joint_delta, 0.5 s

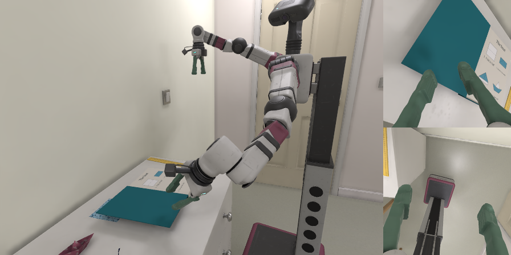R joints 114 6 6 -156 114 -158, 527 17 424, 0 0 -100, 0 -100 0, 100. L joints -17 68 31 -38 58 150, 270 687 91, 67 -2 -74, 66 -44 61, 34. Torso joints 841. Camera -23 1099 428, 47 -84 -26, -87 -48 -3

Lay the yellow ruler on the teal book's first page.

R500500499500499500500 L693527493176702565508
